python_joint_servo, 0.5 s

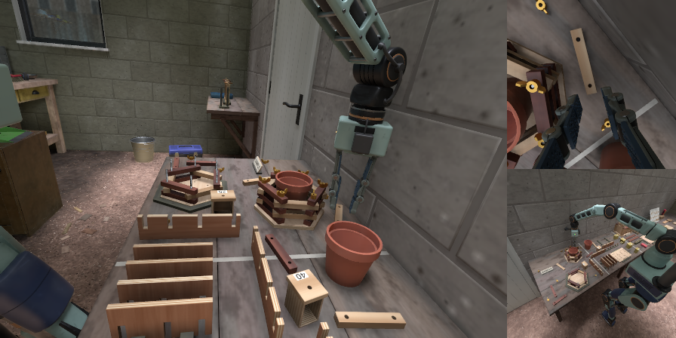R joints -15 76 7 45 -8 59 -43, 673 202 71, 0 0 -100, 90 -44 0, 30. Torso joints 364. Base. Camera 379 -252 334, 16 91 -38, 99 -14 8
arm.servo_j([-0.256, 1.335, 0.122, 0.789, -0.134, 1.023, -0.757])
arm.gripper.move(0.030)
torso.move(0.364)
base.move(0.000, 0.000, 0.000)

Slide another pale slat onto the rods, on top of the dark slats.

arm.servo_j([-0.258, 1.362, 0.117, 0.774, -0.132, 1.008, -0.740])
